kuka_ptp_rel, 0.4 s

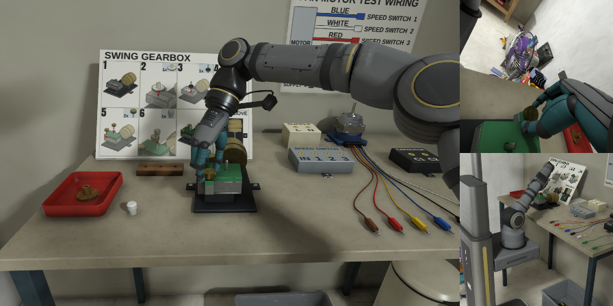R joints -6 47 51 59 2 91 -95, 393 320 939, 0 0 -100, -79 61 0, 17, tips 13 19 104, 12 60 106, 5 36 62. Torso joints 428. Base. Camera -33 319 1179, 90 -8 -42, -7 -100 4

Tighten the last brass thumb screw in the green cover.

GRIP(0.0)
SET_thumb({thumb_x 0.1, thumb_y 3.6, thumb_z 0.2})
SET_index({index_x 0.1, index_y -6.1, index_z 0.1})
